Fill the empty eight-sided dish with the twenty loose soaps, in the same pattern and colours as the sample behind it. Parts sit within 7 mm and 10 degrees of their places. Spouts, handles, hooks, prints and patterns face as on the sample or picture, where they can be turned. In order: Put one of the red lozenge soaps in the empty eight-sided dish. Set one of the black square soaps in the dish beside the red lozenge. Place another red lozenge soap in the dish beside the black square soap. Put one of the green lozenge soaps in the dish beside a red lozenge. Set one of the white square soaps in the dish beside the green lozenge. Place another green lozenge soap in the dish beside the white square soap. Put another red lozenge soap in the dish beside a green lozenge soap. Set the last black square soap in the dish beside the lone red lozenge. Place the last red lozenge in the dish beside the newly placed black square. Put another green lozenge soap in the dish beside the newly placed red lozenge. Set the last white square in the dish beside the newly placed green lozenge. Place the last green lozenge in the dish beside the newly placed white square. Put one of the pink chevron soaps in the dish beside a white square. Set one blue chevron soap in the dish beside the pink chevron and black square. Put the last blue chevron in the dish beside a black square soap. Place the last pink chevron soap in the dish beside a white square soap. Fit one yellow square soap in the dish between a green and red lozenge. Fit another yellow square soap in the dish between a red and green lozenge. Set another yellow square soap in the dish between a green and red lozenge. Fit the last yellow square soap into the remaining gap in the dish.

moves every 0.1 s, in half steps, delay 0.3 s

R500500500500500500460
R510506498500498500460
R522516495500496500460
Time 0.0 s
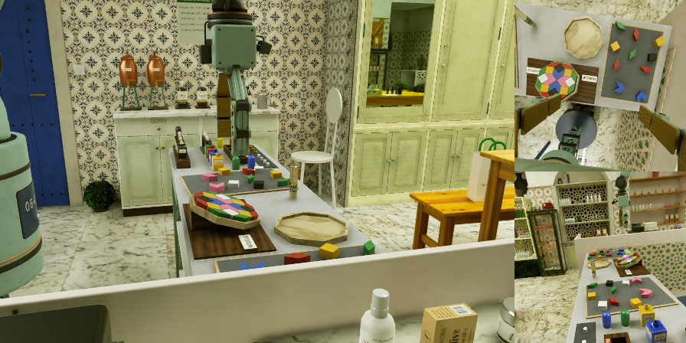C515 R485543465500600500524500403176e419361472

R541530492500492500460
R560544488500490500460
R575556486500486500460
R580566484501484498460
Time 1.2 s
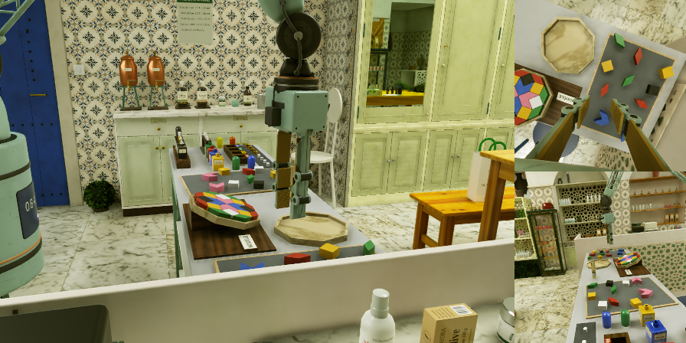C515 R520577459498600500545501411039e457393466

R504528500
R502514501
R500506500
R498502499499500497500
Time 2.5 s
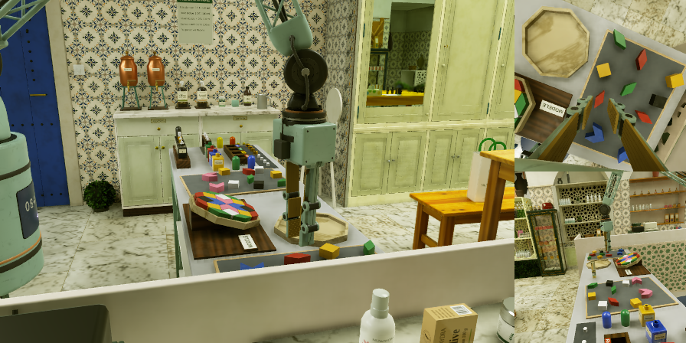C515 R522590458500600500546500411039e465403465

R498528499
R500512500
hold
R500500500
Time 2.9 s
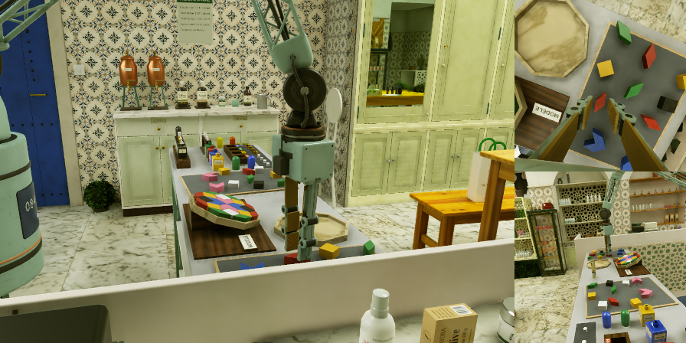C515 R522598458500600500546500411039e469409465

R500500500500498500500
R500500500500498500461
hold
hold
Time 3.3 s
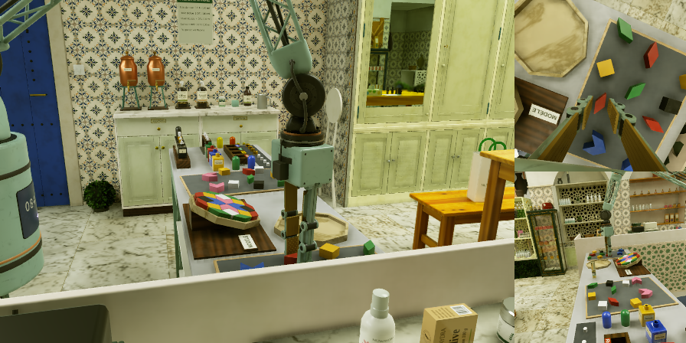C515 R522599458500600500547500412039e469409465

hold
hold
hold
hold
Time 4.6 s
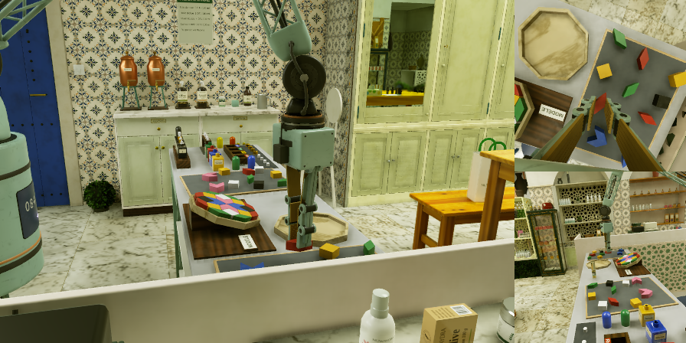C515 R524587461501600500540499408023e463401468

R533502548501540498500
R531502547502540496500
R530500549502540496500
R530498549501540498500
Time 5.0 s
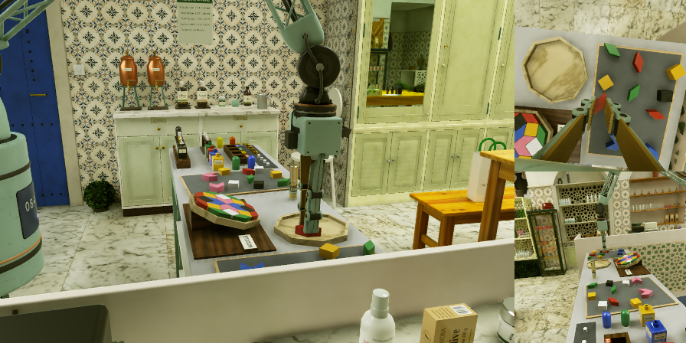C515 R531586471499600499512499401023e466404475

R533500548501538498500
R531502547501538498500
R531500547501538498500
R530500549503540499500
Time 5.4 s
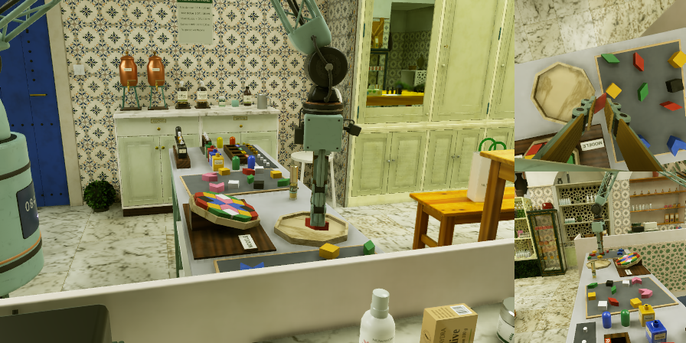C515 R537586481500600499482499402023e468407482

R531500547503540499500
R533500548501538498500
R530500549501538498500
R531500547501540498500
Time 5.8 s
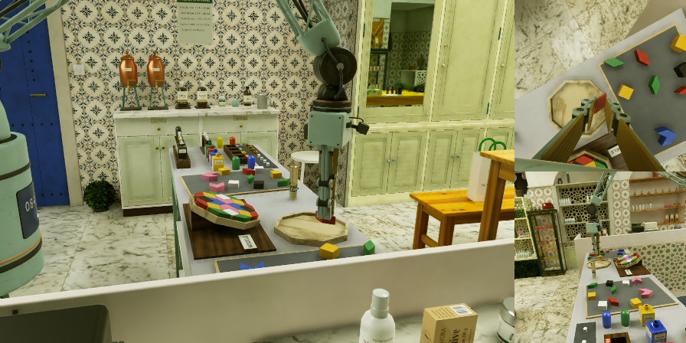C515 R544586491499600500454499411023e470411489

R531500547501540498500
R531500547501538498500
R527508541501532498500
R522514534501526498500
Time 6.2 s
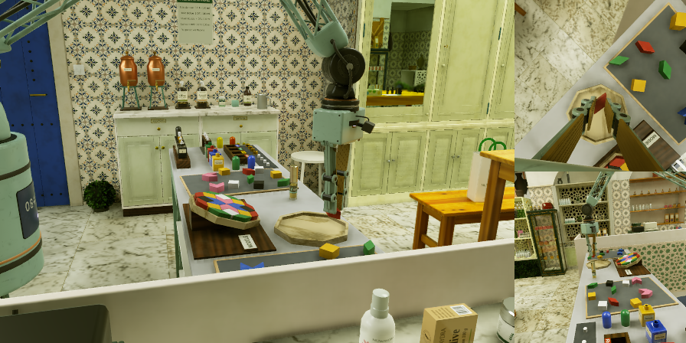C515 R550586501499600499431499428023e473415495

R516520523501520498500
R509520513501512498500
R504518506
R501510503
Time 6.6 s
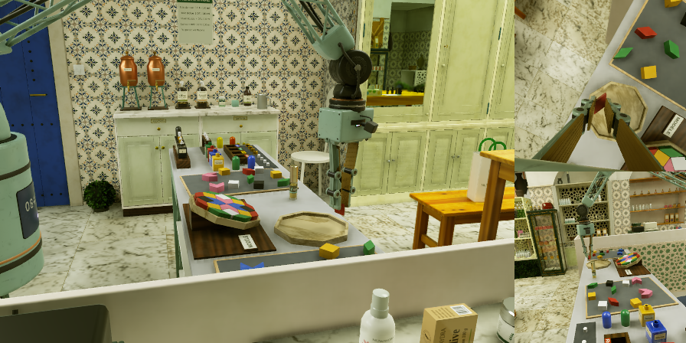C515 R556588510499600499416499446023e475420500

R500504500
hold
R500500500
hold
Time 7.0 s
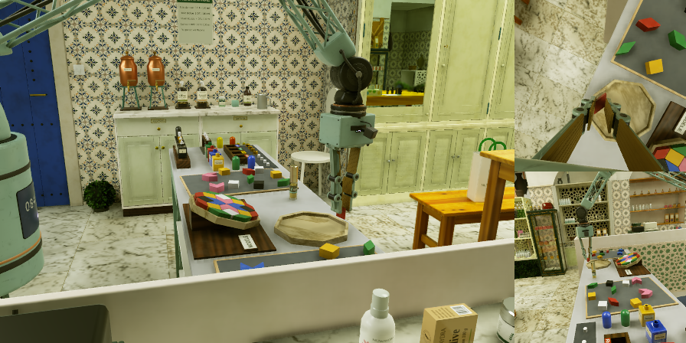C515 R557591511500600499414500449023e476422500

hold
R502504501500502500500
R505506502
R504512502500502500500
R502514501
R496520500
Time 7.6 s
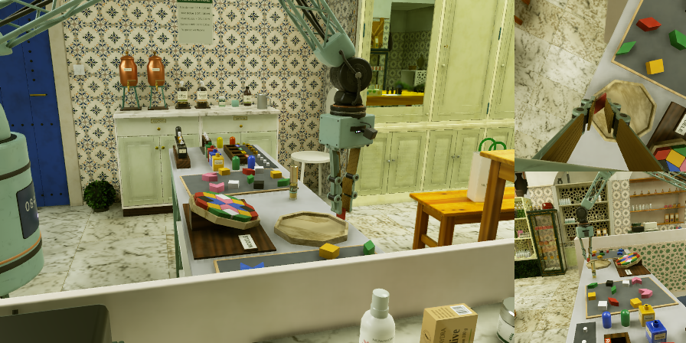C515 R557592511500600500414500449023e476422500

R494522499
R496522498
R503520499
R504514500
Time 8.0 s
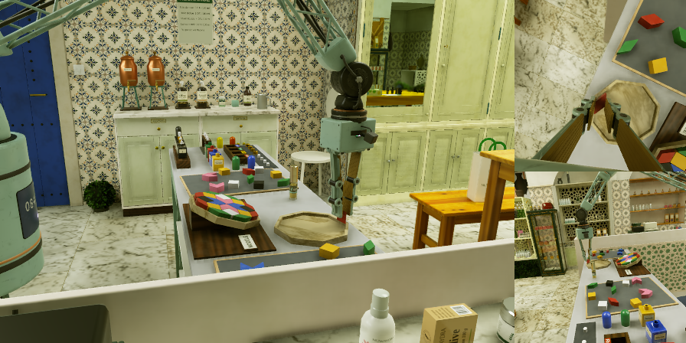C515 R557595511500600500414500450023e478425501

R504508502
R502502501
R502502501501500498510
R502502501500500500505
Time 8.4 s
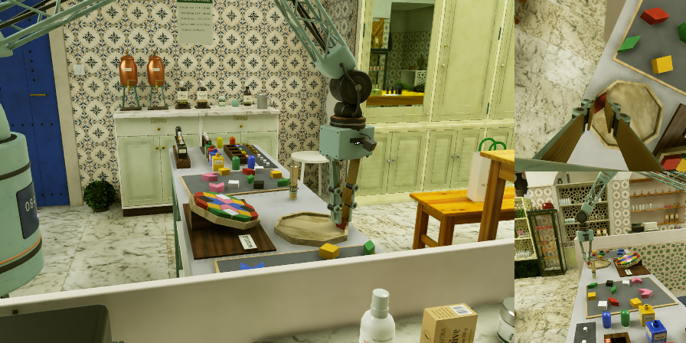C515 R557599511500600500414499450023e479427501

hold
R500502500500500500500
R498500499
hold
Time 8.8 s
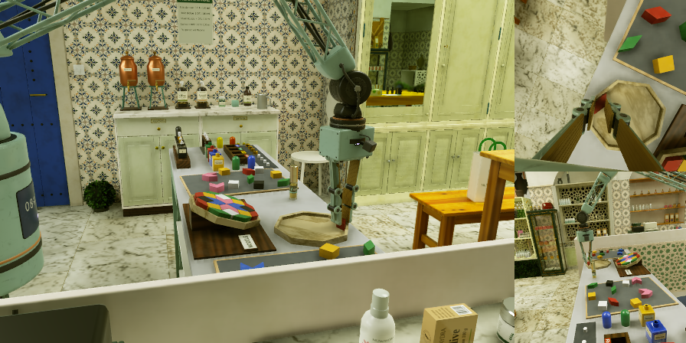C515 R557599511500600500413500450028e479428501

hold
R500484500
R500462500
R500434500
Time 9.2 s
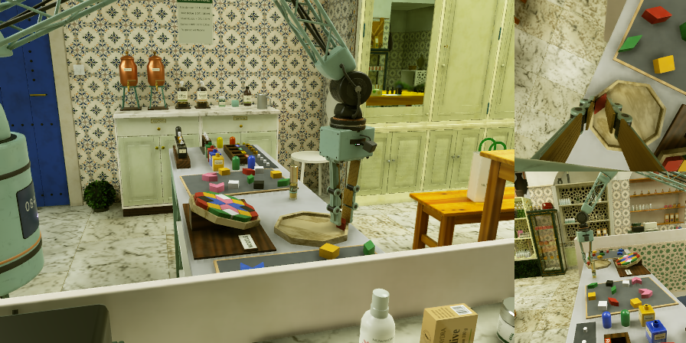C515 R557600511500600500414500450028e479427501

R500416500500500500521
R499400502
R493398510499498502500
R473428540501488503500
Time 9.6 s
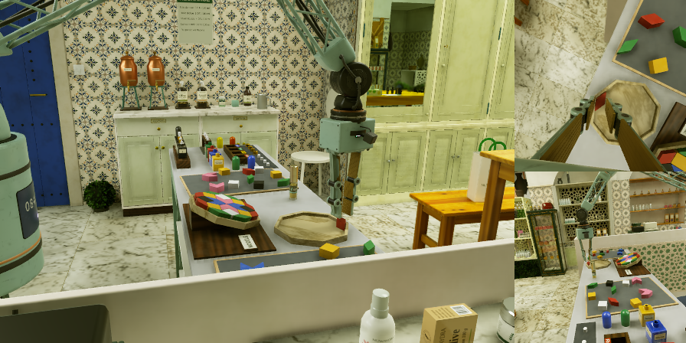C515 R557590511501600500414501450028e474419500

R451466574501478503500
R440492594499472502500
R437498595499472502500
R438500593499472502500
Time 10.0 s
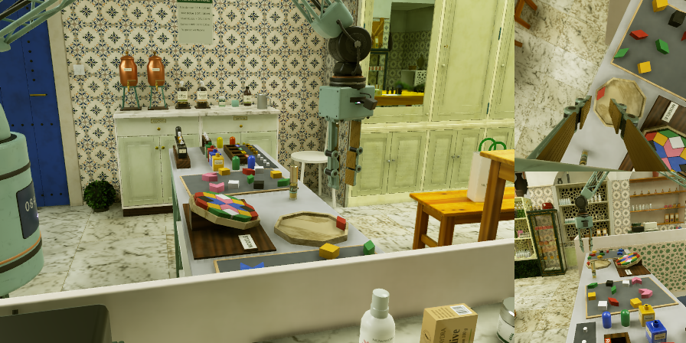C515 R554572516501600501416501445049e466407504

R437500595501472503500
R437500595501472503500
R437502595501472503500
R439500595501472503500
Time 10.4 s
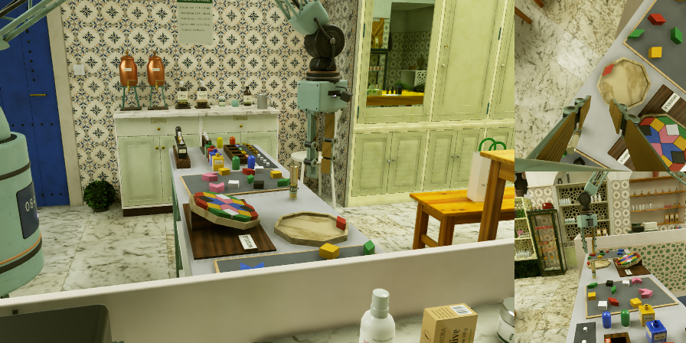C515 R541572536502600500430501429049e460402517

R439498595501472503500
R438500593501472503500
R436502592501472503500
R438500593503472503500
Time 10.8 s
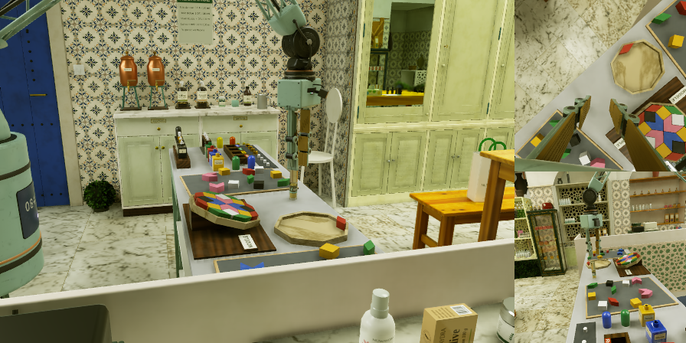C515 R528572557501600499446500416049e453399530

R438500593503472503500
R440500594501472503500
R441506592502474501500
R450528576504478502500
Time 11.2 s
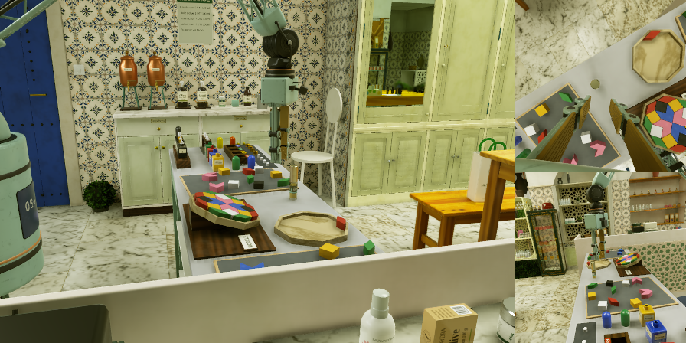C515 R514572576501600499464499407049e445397542

R464554556504484502500
R482574529503492503500
R494574508
R501558498
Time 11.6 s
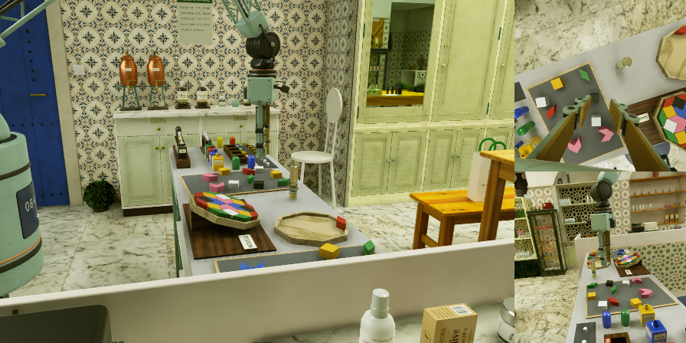C515 R503575594501600499482499402049e441400554

R501540498503500499500
R500522500
R500512500
hold
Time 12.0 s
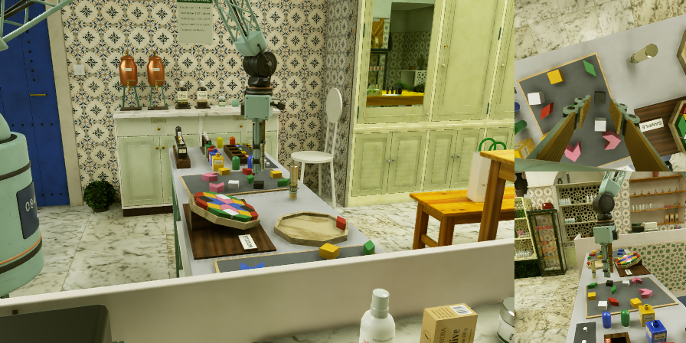C515 R501589596499600499484499401049e446409558

R501502498
hold
hold
hold
